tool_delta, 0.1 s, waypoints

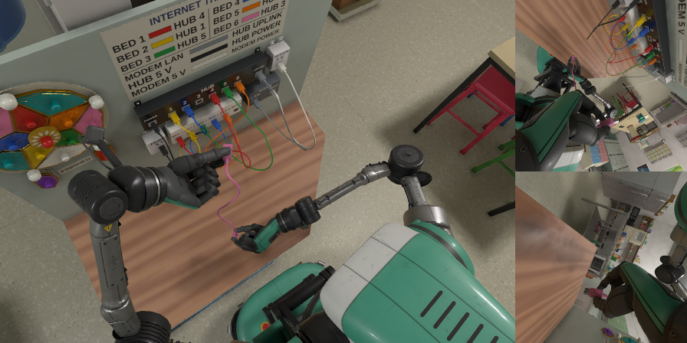R 29 967 208, -88 39 26, -25 6 -97, 1, tips 15 36 124, 16 60 125, 7 44 63, -10 41 57, -22 41 52. L -10 531 252, 85 1 52, 0 -100 0, 2, tips 17 -34 125, 16 -56 125, 7 -45 62, -10 -43 56, -22 -42 51. Base. Camera 1099, 9 92 39, 100 -9 0

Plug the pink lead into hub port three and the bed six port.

R496458466515473498499t503526488i504472487m500501499r500502499l500500500 L513486531500510500498t501487496i502514495m500500501r500500500l501501502 B500500500
